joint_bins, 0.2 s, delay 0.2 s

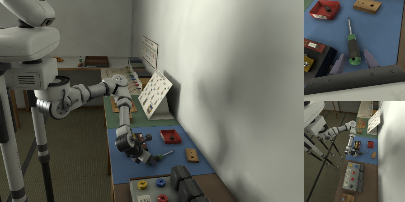R joints -49 94 120 137 146 95 -131, 659 14 23, 58 39 -71, 57 -82 1, 56. Torso joints 666. Base. Camera 491 -907 709, 16 92 -37, 99 -14 7

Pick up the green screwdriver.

128 128 128 128 128 128 128 36 128 128 128 128
